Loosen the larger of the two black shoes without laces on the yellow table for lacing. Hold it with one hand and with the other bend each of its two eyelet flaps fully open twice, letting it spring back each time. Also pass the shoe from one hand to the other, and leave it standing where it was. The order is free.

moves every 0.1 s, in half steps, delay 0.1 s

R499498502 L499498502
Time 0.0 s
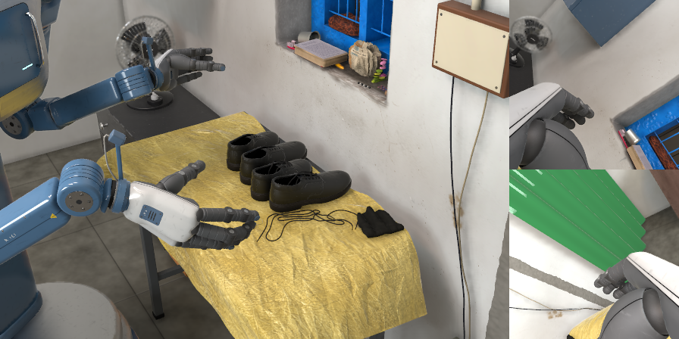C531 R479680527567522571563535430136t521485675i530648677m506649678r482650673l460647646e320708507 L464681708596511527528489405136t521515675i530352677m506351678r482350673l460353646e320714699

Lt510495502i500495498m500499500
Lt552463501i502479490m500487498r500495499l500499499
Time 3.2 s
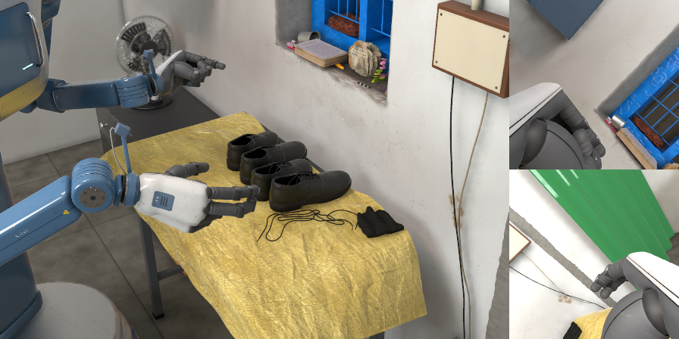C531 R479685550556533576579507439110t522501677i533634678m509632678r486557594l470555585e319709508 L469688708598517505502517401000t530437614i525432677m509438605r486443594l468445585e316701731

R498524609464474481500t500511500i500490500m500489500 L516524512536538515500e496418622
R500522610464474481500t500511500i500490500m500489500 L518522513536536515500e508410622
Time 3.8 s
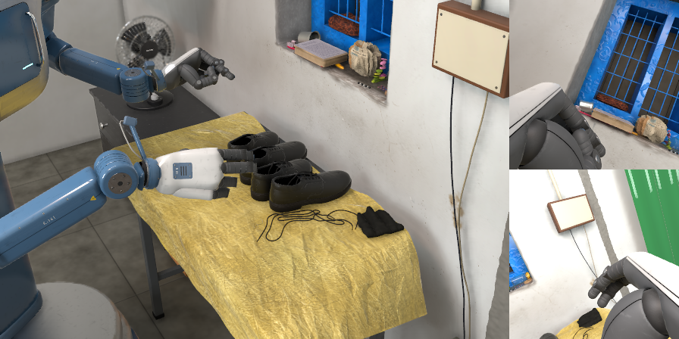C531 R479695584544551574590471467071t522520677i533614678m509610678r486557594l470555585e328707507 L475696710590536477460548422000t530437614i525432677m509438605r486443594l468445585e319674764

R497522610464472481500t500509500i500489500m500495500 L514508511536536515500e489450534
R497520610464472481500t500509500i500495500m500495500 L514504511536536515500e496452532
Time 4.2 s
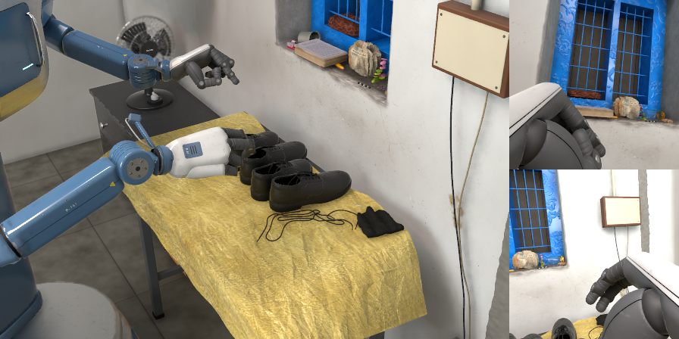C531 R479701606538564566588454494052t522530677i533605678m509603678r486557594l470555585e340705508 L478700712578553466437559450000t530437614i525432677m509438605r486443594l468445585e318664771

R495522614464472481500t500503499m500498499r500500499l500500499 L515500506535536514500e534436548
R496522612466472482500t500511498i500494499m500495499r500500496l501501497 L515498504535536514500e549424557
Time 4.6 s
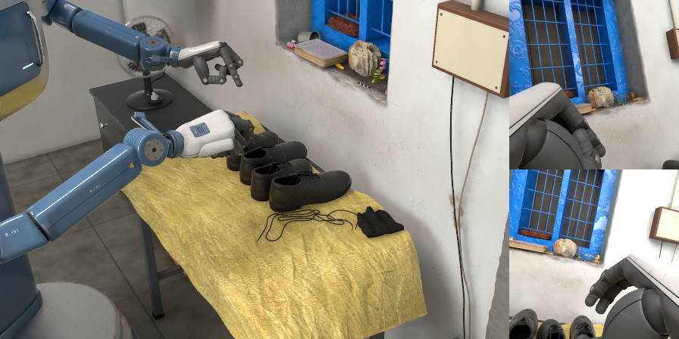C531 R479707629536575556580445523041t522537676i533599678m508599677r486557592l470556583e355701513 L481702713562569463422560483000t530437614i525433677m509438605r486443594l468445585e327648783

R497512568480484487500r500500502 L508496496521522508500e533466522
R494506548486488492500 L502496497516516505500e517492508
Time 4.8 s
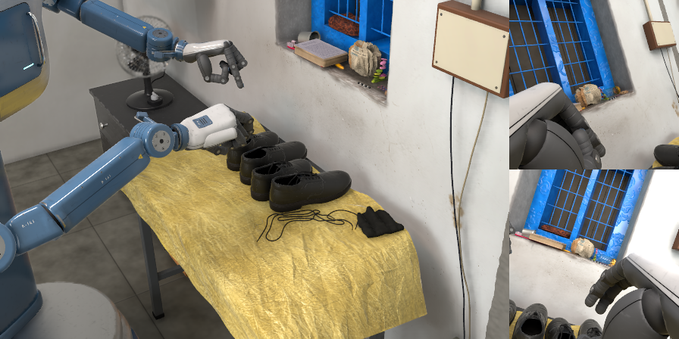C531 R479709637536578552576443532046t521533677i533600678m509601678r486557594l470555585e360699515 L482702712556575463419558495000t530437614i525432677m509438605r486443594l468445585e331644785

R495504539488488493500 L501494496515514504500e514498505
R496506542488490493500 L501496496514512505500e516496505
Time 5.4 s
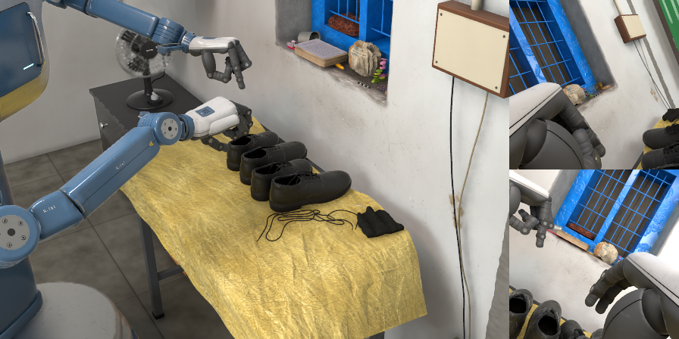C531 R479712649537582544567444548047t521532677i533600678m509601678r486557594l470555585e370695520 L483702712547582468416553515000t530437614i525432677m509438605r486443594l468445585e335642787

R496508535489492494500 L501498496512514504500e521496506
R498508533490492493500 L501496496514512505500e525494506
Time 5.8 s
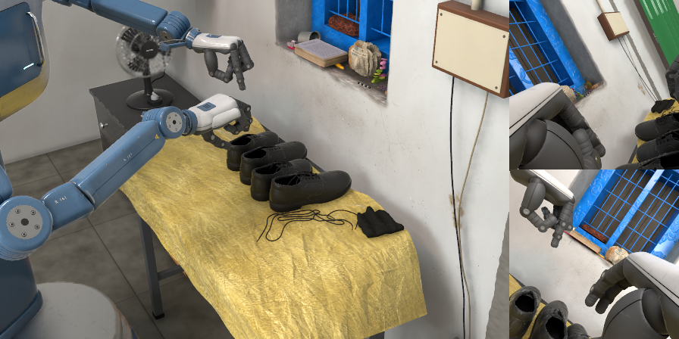C531 R479715657538583540562445556047t521532677i533600678m509601678r486557594l470555585e376693524 L483703711540587472417547528000t530437614i525432677m509438605r486443594l468445585e339641788

R512538537492494497500 L504500491521524508500e548482513
R513536530494496498500 L501500488523524510500e552476514
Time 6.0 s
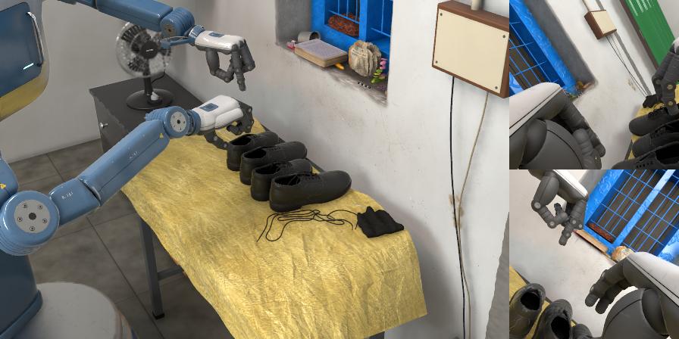C531 R481720661538584538560446559047t521532677i533600678m509601678r486557594l470555585e378693528 L483704710535590475418543538000t530437614i525432677m509438605r486443594l468445585e343640789

R513532520 L500496487521522508500e549480512
R507518510 L496496489515514506500e536484509
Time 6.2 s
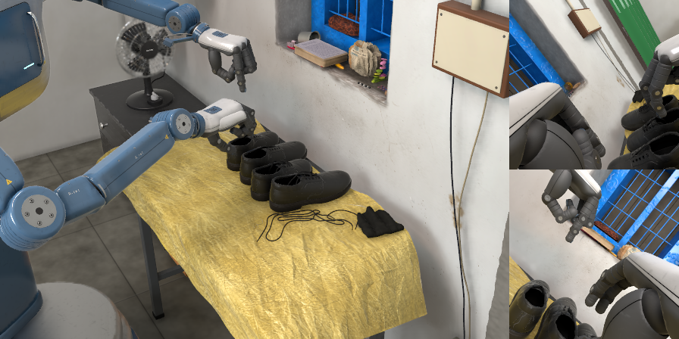C531 R483723663537585537559447561047t521532677i533600678m509601678r486557594l470555585e380692531 L484704709530593479420537548000t530437614i525432677m509438605r486443594l468445585e348638790

Le519492504
R497496500
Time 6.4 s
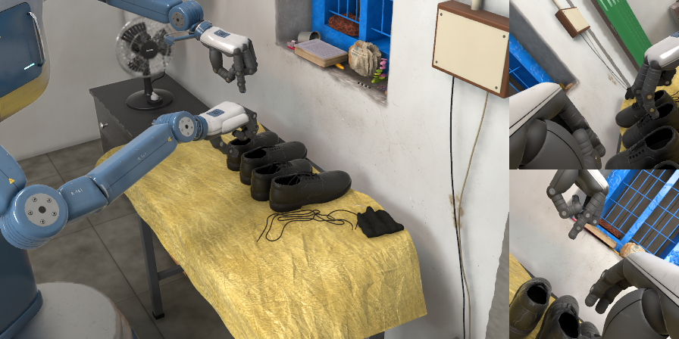C531 R483725663537585537560447561047t521532677i533600678m509601678r486557594l470555585e380693531 L483704709529594481421534551000t530437614i525432677m509438605r486443594l468445585e349637791

hold
hold
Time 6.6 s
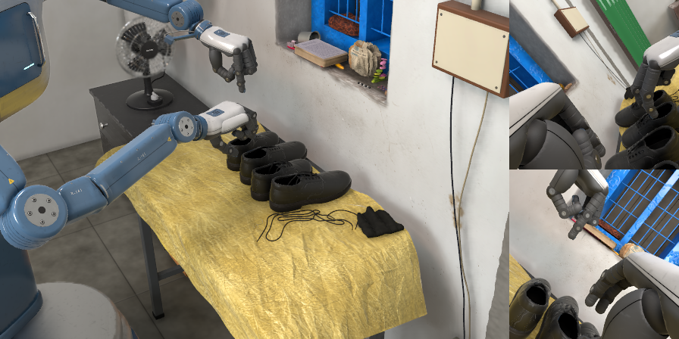C531 R483725664537585537560447560047t521532677i533600678m509601678r486557594l470555585e379693531 L483704709529594481421534551000t530437614i525432677m509438605r486443594l468445585e349637791

L498498499
R497496498 L497496498
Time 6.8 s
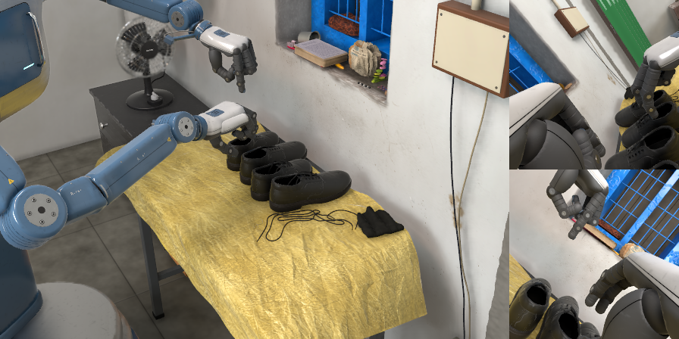C531 R483725664538585537560447560047t521532677i533600678m509601678r486557594l470555585e379693531 L483704709529594481421534551000t530437614i525432677m509438605r486443594l468445585e349637791

R497494498
hold
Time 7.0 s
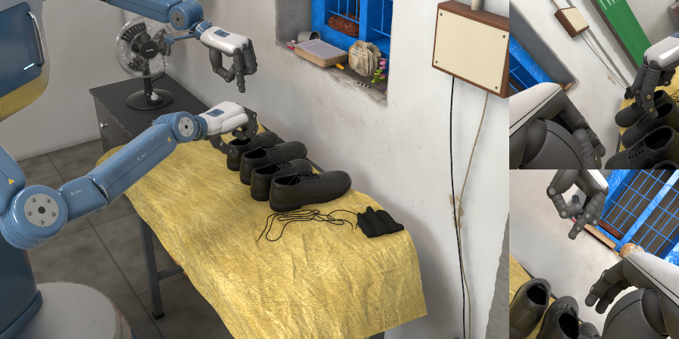C531 R483724663538585537560447560047t521532677i533600678m509601678r486557594l470555585e379693531 L483703709529594481421534551000t530437614i525432677m509438605r486443594l468445585e349637791

L497496498
hold
hold
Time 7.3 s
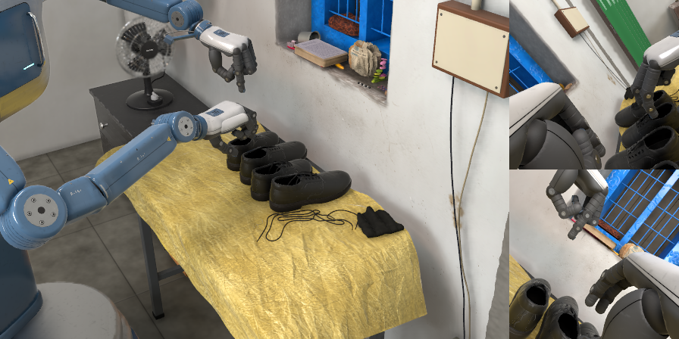C531 R483724663538585537560447560047t521532677i533600678m509601678r486557594l470555585e379693531 L483703709529594481421534551000t530437614i525432677m509438605r486443594l468445585e349637791

R499512504499500502500
R501528508
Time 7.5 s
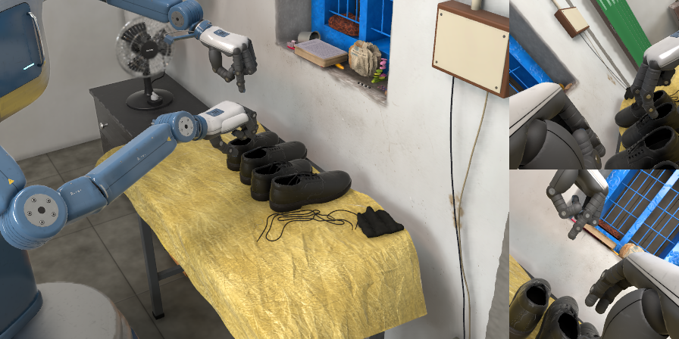C531 R483725664537585537560447560047t521532677i533600678m509601678r486557594l470555585e380693532 L483703709529594481421534551000t530437614i525432677m509438605r486443594l468445585e349637791

R503548512498498503500
R505558514498498503500
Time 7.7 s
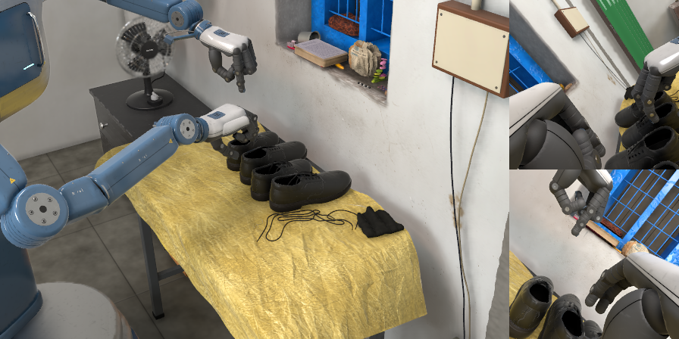C531 R484730665536586537560449561047t521532677i533600678m509601678r486557594l470555585e380693534 L483703709529594481421534551000t530437614i525432677m509438605r486443594l468445585e349637791

R504558511
R502552507499500502500
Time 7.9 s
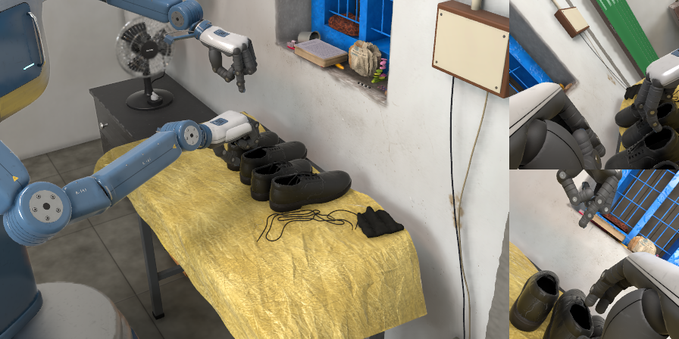C531 R484736667535586536560450562047t521532677i533600678m509601678r486557594l470555585e380694536 L483703709529594481421534551000t530437614i525432677m509438605r486443594l468445585e349637791

R500546503
R499542502
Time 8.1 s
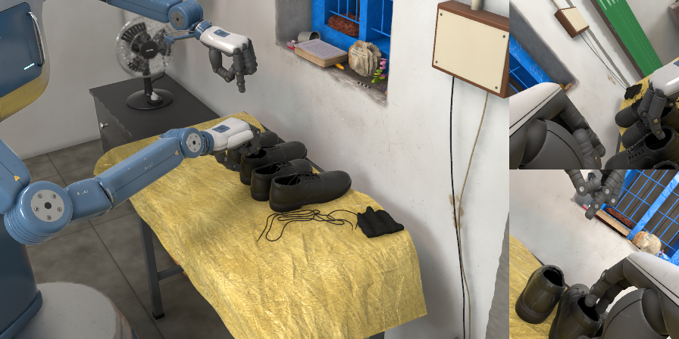C531 R485741667534587536560450562047t521532677i533600678m509601678r486557594l470555585e380694538 L483703709529594481421534551000t530437614i525432677m509438605r486443594l468445585e349637791

R496538499
R496530499
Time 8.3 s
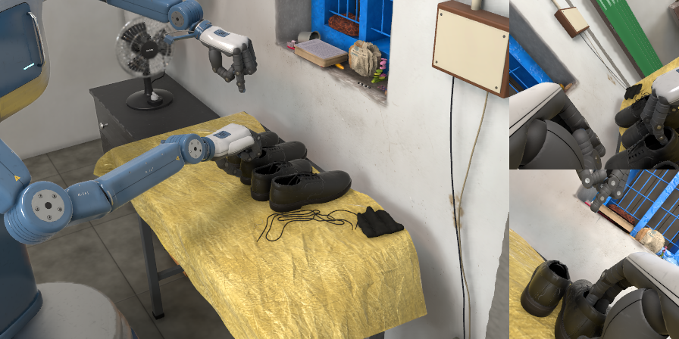C531 R485745667534587536561450562047t521532677i533600678m509601678r486557594l470555585e380695538 L483703709529594481421534551000t530437614i525432677m509438605r486443594l468445585e349637791

R498518499
R498506499
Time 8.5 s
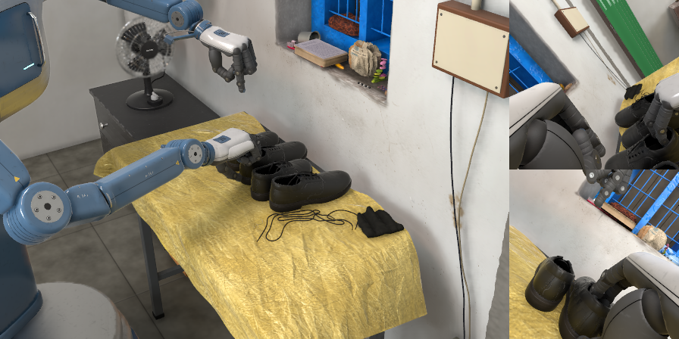C531 R485749667534587536561450562047t521532677i533601678m509601678r486557594l470555585e378696540 L483703709529594481421534551000t530437614i525432677m509438605r486443594l468445585e349637791

hold
hold
hold
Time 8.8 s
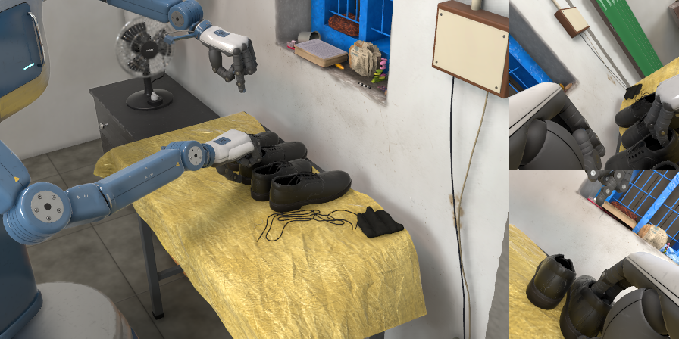C531 R485748667534587536560450562047t521532677i533601678m509601678r486557594l470555585e378696540 L483703709529594481421534551000t530437614i525432677m509438605r486443594l468445585e349637791

hold
Rt500504500i500497500m500496500
Rt500506500i500495500m500495500
Rm500494500
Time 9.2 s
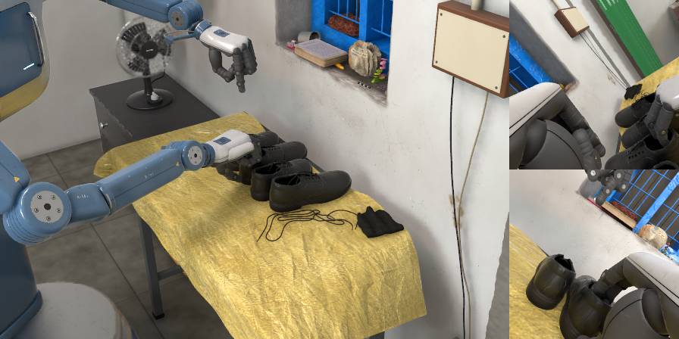C531 R485748667534587536560450562041t522535677i533598678m509598678r486557594l470555585e378696540 L483703709529594481421534551000t530437614i525432677m509438605r486443594l468445585e349637791

Rt500505500i500495500m500495500
Rt500504500i500495500m500495500
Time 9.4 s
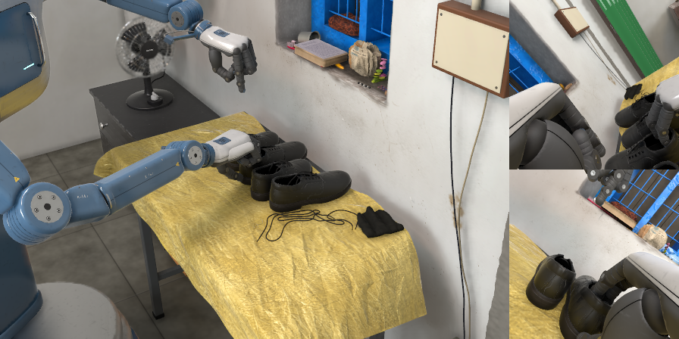C531 R485748667534587536561450562036t522538677i533596678m509595678r486557594l470555585e378696540 L483703709529594481421534551000t530437614i525432677m509438605r486443594l468445585e349637791

Rt500504500i500495500m500494500
Rt500504500i500494500m500494500
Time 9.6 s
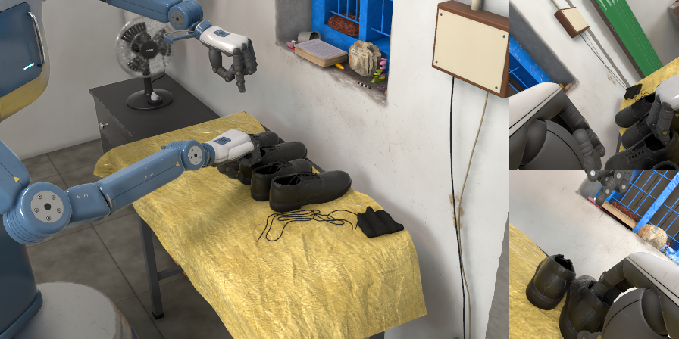C531 R485748667534587536561450562030t522541677i533593678m509591678r486557594l470555585e378696540 L483703709529594481421534551000t530437614i525432677m509438605r486443594l468445585e349637791

Rt500504500i500499500m500494500
Rt500499500m500494500
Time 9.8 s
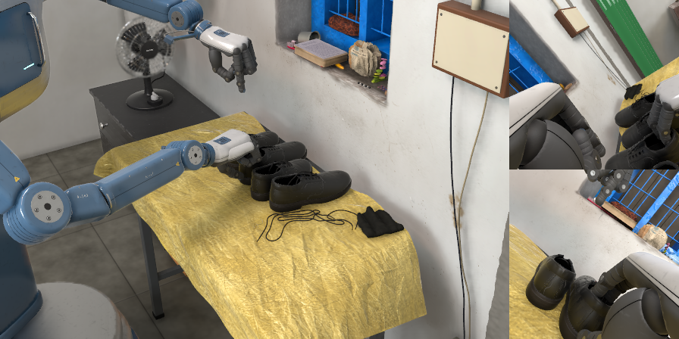C531 R485748667534587536561450562028t522542677i533592679m509590679r486557594l470555585e378696540 L483703709529594481421534551000t530437614i525432677m509438605r486443594l468445585e349637791

Rm500493499
Rm500493499
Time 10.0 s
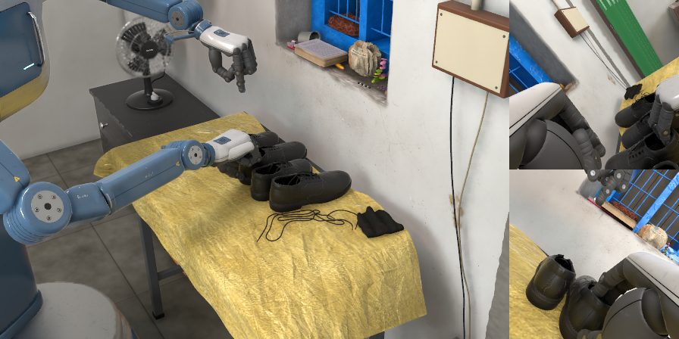C531 R485748667534587536561450562027t522541677i533593679m509587679r486557594l470555585e379696540 L483703709529594481421534551000t530437614i525432677m509438605r486443594l468445585e349637791

Rm500492499
Rt501513497i500493498m500493497r500500499l500500499
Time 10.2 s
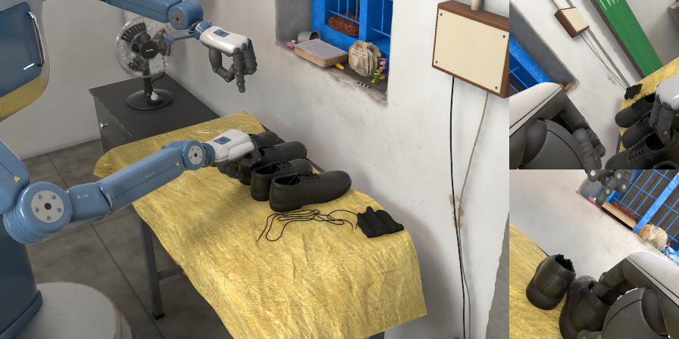C531 R485748667534587536560450562026t522541677i533593678m509584679r486557594l470555585e379696540 L483703709529594481421534551000t530437614i525432677m509438605r486443594l468445585e349637791

Rt502528492i499486496m499488494r500500496l500500496
Rt504540485i498480493m498483490l501500496
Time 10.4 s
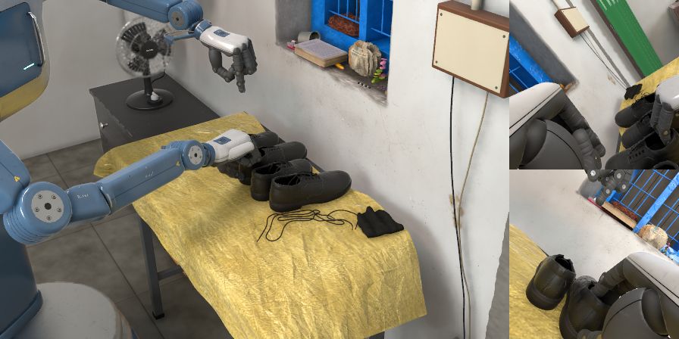C531 R485748667534587536561450562020t522544676i533590678m509581677r486557592l470555583e379696540 L483703709529594481421534551000t530437614i525432677m509438605r486443594l468445585e349637791

Rm499485492r500500496l501501496
R498490499t504538485i498483495m499485493r500500496l501501496 L497496490e507510498
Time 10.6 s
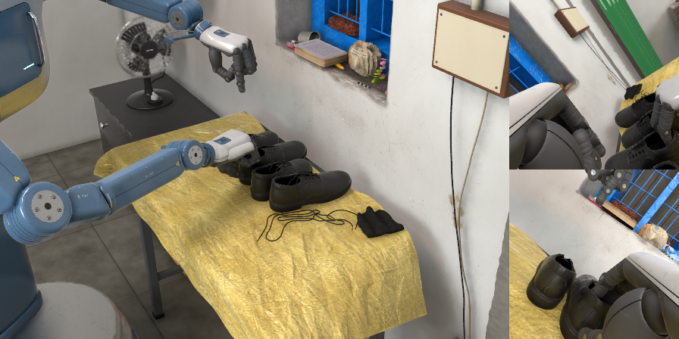C531 R484748667534587536561451562017t521545676i533587676m509579676r486557590l470555581e379696540 L483703709529594481421534551000t530437614i525432677m509438605r486443594l468445585e349637791

R497474498i498485496m499487494r500500496 L500492473502500501500e511540488
R495452496i498487497r500501496l501501497 L503488452503500502500e526558482
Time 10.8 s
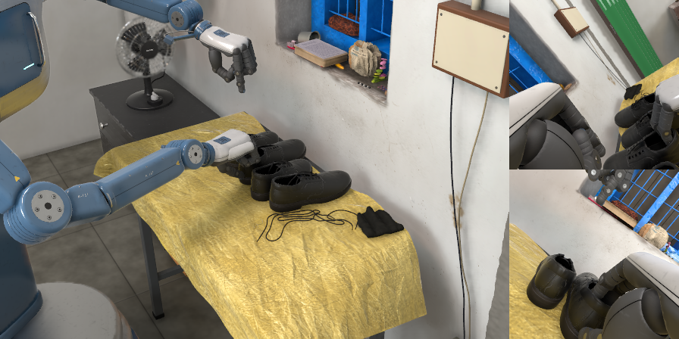C531 R484747667534587535561451562015t520545676i533584676m509578676r486557587l470556578e379696539 L483703707528594482421534551000t530437614i525432677m509438605r486443594l468445585e349641790

R492430491t506540484i498487496m498487494r500501496l500501497 L505482436504500505500e544550485
R485420484504500495500 L506482429504500505500
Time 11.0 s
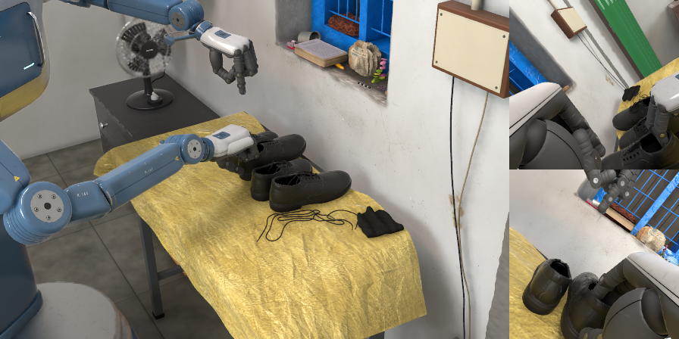C531 R484741666534587535561451562015t520545676i532585676m509578676r486558585l470557576e379695537 L484702701526595483420532551000t530437614i525432677m509438605r486443594l468445585e353647788

R475420476505498494500i499485496m499486494r499501496l500501497 L507480425504500505500
R472432474508498493500 L505482426504500505500
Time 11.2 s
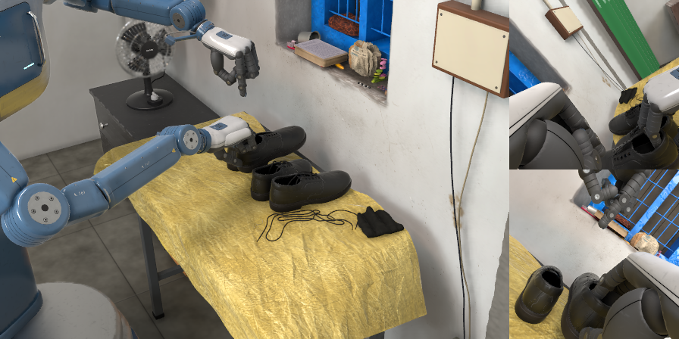C531 R482733664535586536560449562014t520545676i532584676m508577676r486558583l470558575e378694533 L485701693524596484419529551000t530437614i525432677m509438605r486443594l468445585e359649787

R475448476508498493500 L505482426504500505500
R480468483t507541483i498487496r500502498l500501498 L506484432504500505500
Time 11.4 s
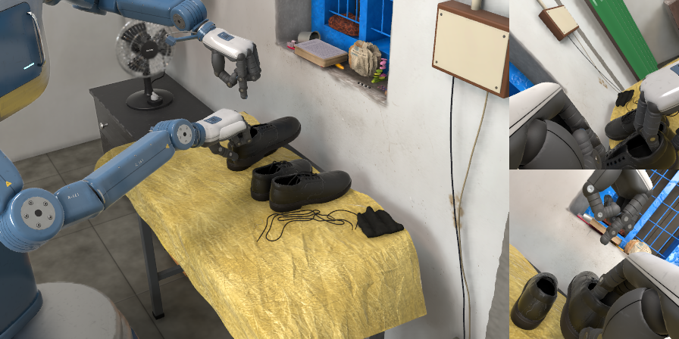C531 R480727661537585538559447561014t520545676i533584677m509577676r486558581l469558574e376694529 L486699686522596486419527552000t530437614i525432677m509438605r486443594l468445585e367651786

R489484492e498498489 L505484441503500502500
Re502498497 L503488457502500501500
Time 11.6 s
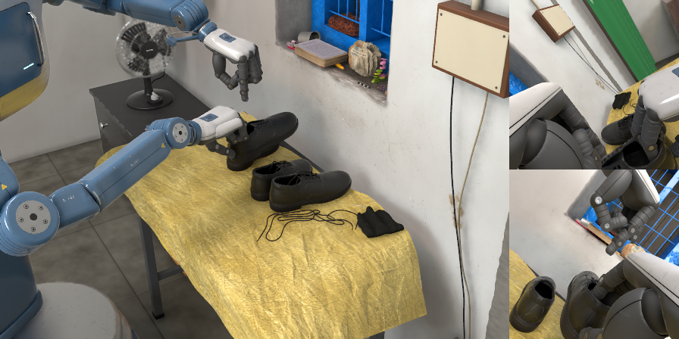C531 R479726661537585538558447561014t520545676i532584677m509577676r486559580l469559573e376694528 L486698681521597487418525552000t530437614i525432677m509438605r486443594l468445585e371651786

Rm498488494r499502499 L498494479
R497496500502500497500
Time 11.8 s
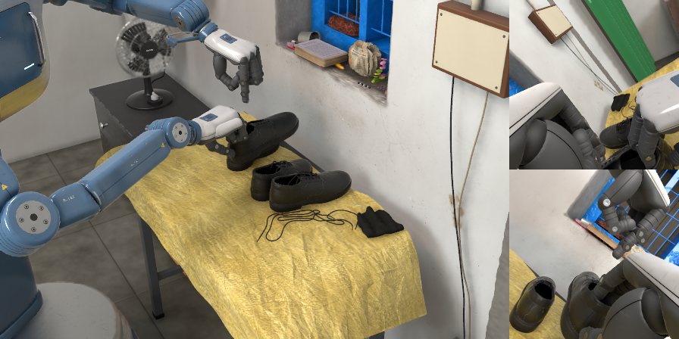C531 R479726661537585538558447561014t520545676i532584677m509577676r486560580l469559572e376694527 L487697678521597488418524552000t530437614i525432677m509438605r486443594l468445585e377651785

hold
R496496499504500498500 L496496499500500500500
